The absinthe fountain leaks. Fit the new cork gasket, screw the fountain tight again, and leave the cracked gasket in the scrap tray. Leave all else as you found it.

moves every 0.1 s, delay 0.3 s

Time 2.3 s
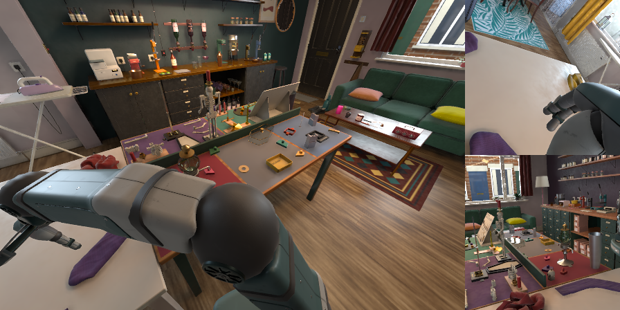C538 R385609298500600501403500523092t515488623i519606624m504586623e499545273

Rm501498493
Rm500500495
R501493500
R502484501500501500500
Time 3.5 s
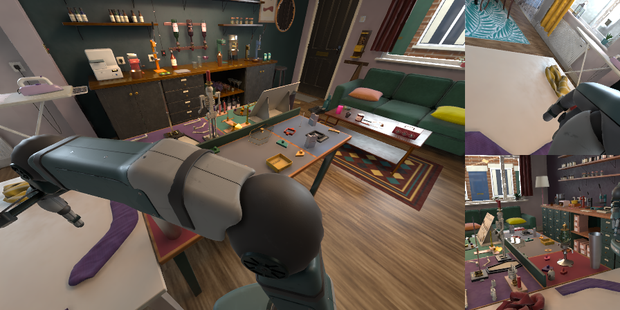C538 R395592307493600494409496542056t515499624i515595625m506544574e509541273

R534494532495517506500t501520498i502482498m500500498
R533494532495517506500t500505500i501494500m500499500
R533494532495517507500t501518497i502481497m500500498
R533495532495517507500t499493501i499507501m500500501
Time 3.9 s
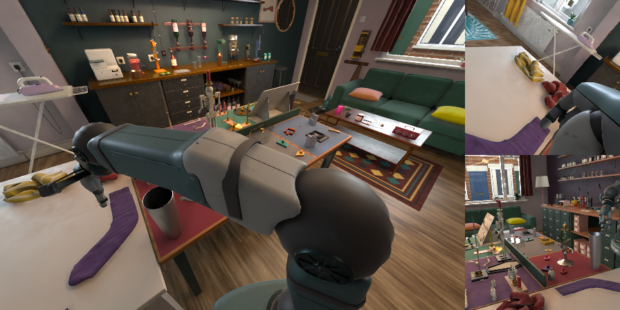C538 R409589320482598489423493564036t515512624i515582625m506544574e521538271

R533495532495517507500
R533494532496517507500
R534494531496517507500m500500501
R534495531496517507500
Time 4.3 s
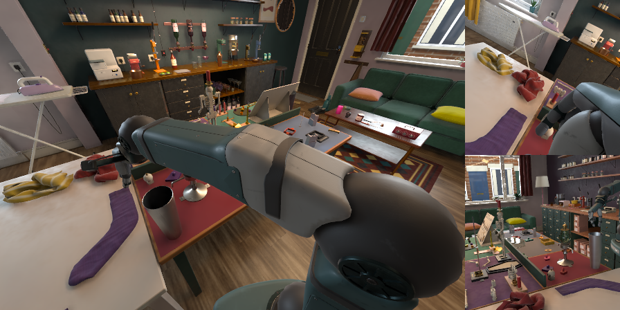C538 R420587331470595488440491580016t516524623i517568624m506544573e530536268

R534495531496517508500i500501500
R534495531497517508500
R534494530497517508500
R534495530497517508500
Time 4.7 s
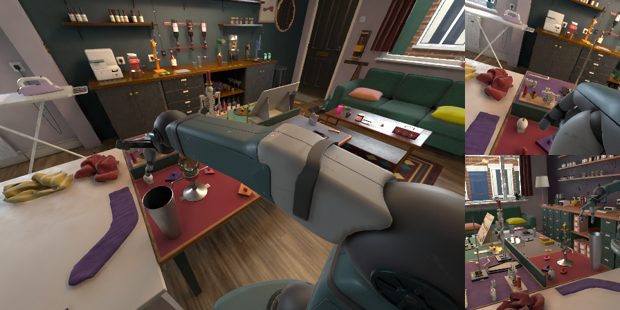C538 R434584345456589492466492594032t515514625i515579625m506544574e536536265

R533494530497517509500
R534495530497517509500
R534495531498517509500
R534495530499516509500
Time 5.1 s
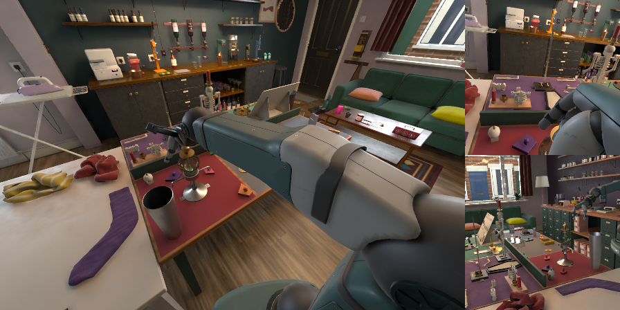C538 R448582357444583500491494599033t515513625i515580625m506544574e539536262

R528500527499514508500
R519506524499511507500
R508512519499507505500
R499516512
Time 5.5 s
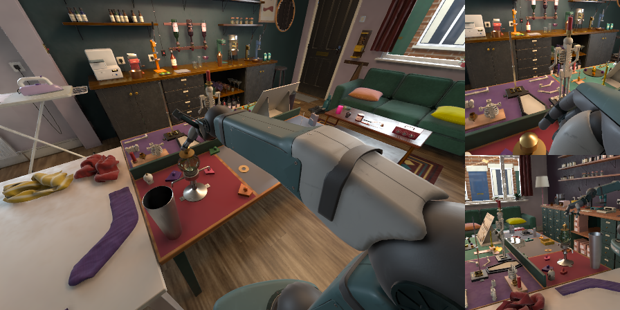C538 R460579370434575512516498599033t515513625i515580625m506544574e540536260

R496513506
R498506502
hold
hold
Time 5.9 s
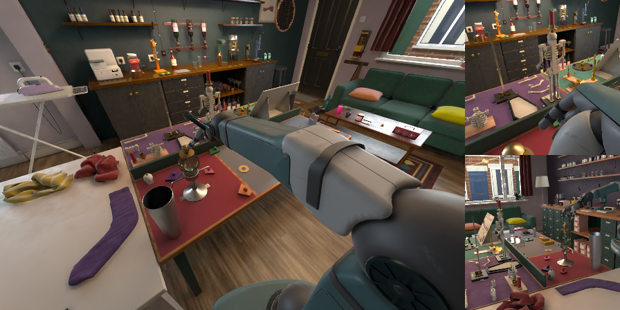C538 R463584376431571517524500597033t515513625i515580625m506544574e537536263

R499501501500500500500
R495507502
R491513504500499500500
R486520506500498500500
